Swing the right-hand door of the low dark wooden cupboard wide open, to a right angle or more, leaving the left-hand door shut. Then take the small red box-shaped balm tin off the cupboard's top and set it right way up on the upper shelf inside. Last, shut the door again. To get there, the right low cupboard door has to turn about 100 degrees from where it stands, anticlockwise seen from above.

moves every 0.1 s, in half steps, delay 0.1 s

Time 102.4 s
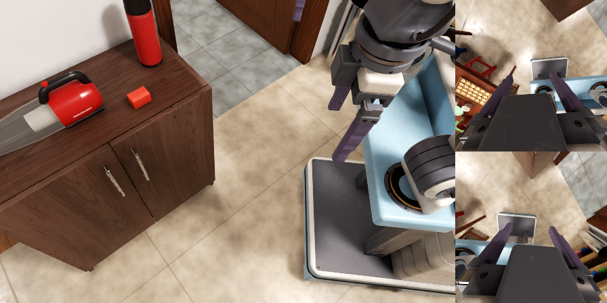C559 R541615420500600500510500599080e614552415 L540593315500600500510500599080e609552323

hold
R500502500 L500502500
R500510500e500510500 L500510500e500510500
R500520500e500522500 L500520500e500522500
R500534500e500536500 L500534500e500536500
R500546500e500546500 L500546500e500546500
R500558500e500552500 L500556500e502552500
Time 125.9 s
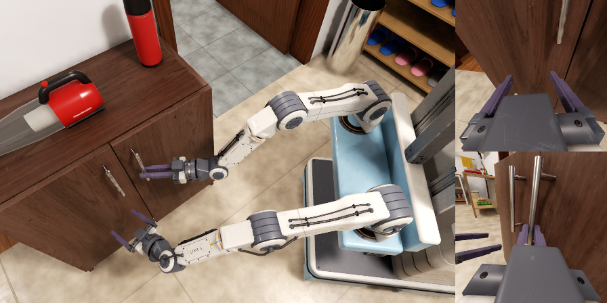C559 R430726364400506495495500600012e543671386 L415752331424534555559500581080e526695308

hold
hold
hold
R496500501500500500518
hold
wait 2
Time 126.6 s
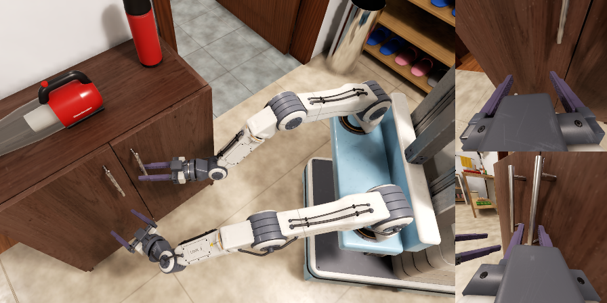C559 R430727364400506495495500600030e543672386 L415752330424534555559500581080e526695308

R504500501
R510498500
R529498501
R551496501
R579496498
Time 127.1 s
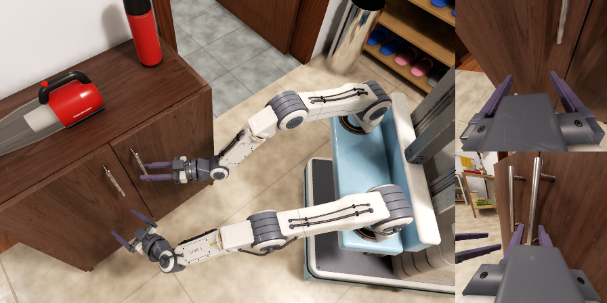C559 R432726364400506495495500600030e543670386 L415752331424534555559500581080e526695308

R601494494
R614494490
R616494487
R601496488500502502500
R575496488
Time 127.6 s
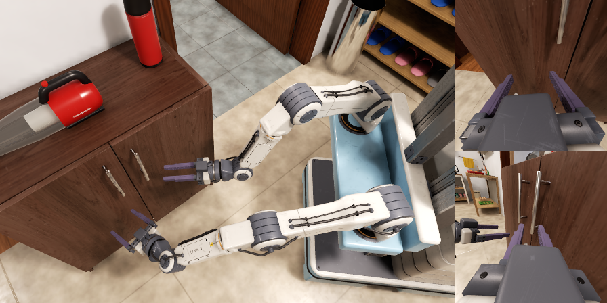C559 R452725363400506495495500600030e549659383 L415752331424534555559500581080e526695308

R550498493
hold
hold
hold
hold
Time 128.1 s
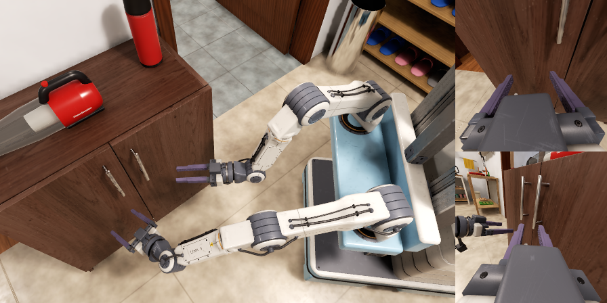C559 R460725362400505496496500600030e552656380 L415752331424534555559500581080e526695308

hold
hold
hold
hold
hold
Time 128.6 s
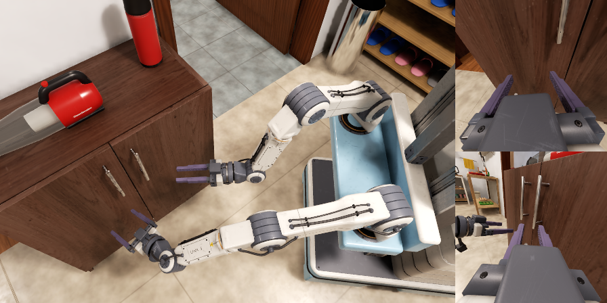C559 R461725362400505496496500600030e552656380 L415752331424534555559500581080e526695308

hold
